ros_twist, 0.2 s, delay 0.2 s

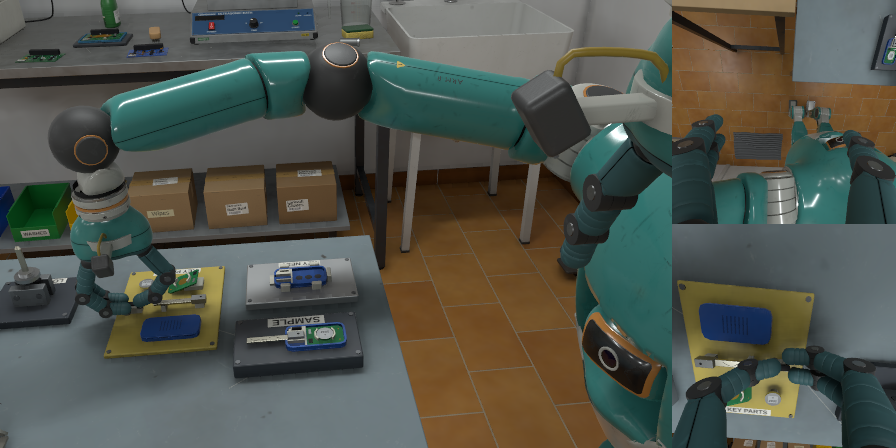R 682 -191 20, -2 0 -100, 99 15 -2, 3, tips 0 -12 130, 12 6 130, -12 11 132. L 301 219 310, 0 0 -100, 0 -100 0, 126, tips 0 75 145, 12 -74 147, -12 -74 147. Base. Camera 467 421 507, -7 -85 -53, -100 9 -2

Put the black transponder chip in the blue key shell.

right_twist: {linear: {x: 0.001, y: 0.005, z: -0.006}, angular: {x: -0.02, y: 0.04, z: 0.00}}
right_gripper: {position: 0.000}
right_thumb: {thumb_x: 0.000, thumb_y: 0.000, thumb_z: 0.000}
right_index: {index_x: 0.000, index_y: 0.000, index_z: 0.000}
right_middle: {middle_x: 0.000, middle_y: 0.000, middle_z: 0.000}
left_twist: {linear: {x: 0.000, y: 0.000, z: 0.000}, angular: {x: 0.00, y: 0.00, z: 0.00}}
left_gripper: {position: 0.126}
left_thumb: {thumb_x: 0.000, thumb_y: 0.000, thumb_z: 0.000}
left_index: {index_x: 0.000, index_y: 0.000, index_z: 0.000}
left_middle: {middle_x: 0.000, middle_y: 0.000, middle_z: 0.000}
cmd_vel: {linear: {x: 0.000, y: 0.000}, angular: {z: 0.00}}
